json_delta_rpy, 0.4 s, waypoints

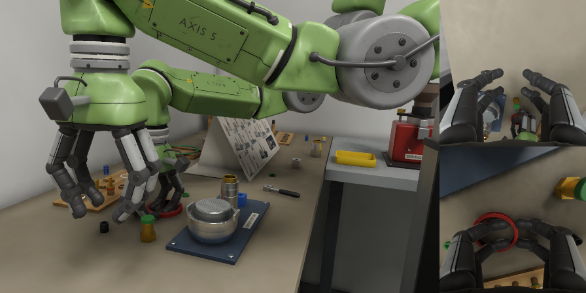R 489 20 -2, 0 0 -100, 53 85 0, 8, tips 19 -13 130, 18 11 130, -18 11 130, -18 -12 130. L 468 271 129, 0 0 -100, 100 -10 0, 32, tips 18 24 146, 18 -24 147, -18 -24 146, -18 24 147. Base. Camera 304 630 287, 9 -97 -22, -99 -10 3

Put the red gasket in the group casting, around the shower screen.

{"right": {"position": {"x": 0.0, "y": 0.0, "z": 18.0}, "rotation": {"roll": -0.4, "pitch": -0.3, "yaw": 0.0}, "grip": 0.00, "thumb": {"thumb_x": 0.0, "thumb_y": 2.5, "thumb_z": -1.4}, "index": {"index_x": 0.0, "index_y": -4.0, "index_z": -2.1}, "middle": {"middle_x": 0.0, "middle_y": -4.0, "middle_z": -1.8}, "ring": {"ring_x": 0.0, "ring_y": 5.2, "ring_z": -2.5}}, "left": {"position": {"x": -0.4, "y": 0.6, "z": 0.3}, "thumb": {"thumb_x": 0.2, "thumb_y": 0.7, "thumb_z": 0.3}, "index": {"index_x": 0.0, "index_y": -0.1, "index_z": 0.7}, "middle": {"middle_x": 0.0, "middle_y": 0.1, "middle_z": 0.2}, "ring": {"ring_x": 0.0, "ring_y": 0.3, "ring_z": 0.1}}, "base": {"forward": -0.3, "left": -0.2, "turn_left": 0.0}}
